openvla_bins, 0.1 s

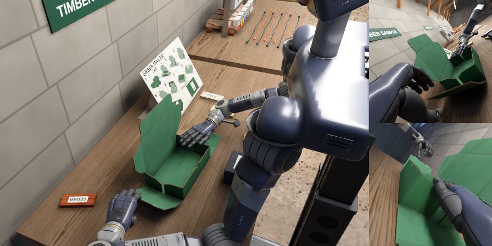R 54 119 1302, -36 92 12, -54 -10 -83, 27, tips 48 105 74, 26 141 100, 4 154 102, -17 145 97, -39 123 85. L -150 263 925, 10 25 96, -12 96 -23, 44, tips 14 -17 125, 21 -76 125, 4 -76 125, -13 -76 122, -28 -79 109. Base. Camera 1767, -1 -78 -63

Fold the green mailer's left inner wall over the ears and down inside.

128 128 128 128 128 128 74 128 128 128 128 128 128 128 128 128 128 128 128 128 128 128 128 128 128 129 128 128 115 128 128 128 128 128 128 128 128 128 128 128 128 128 128 128 128 128 128
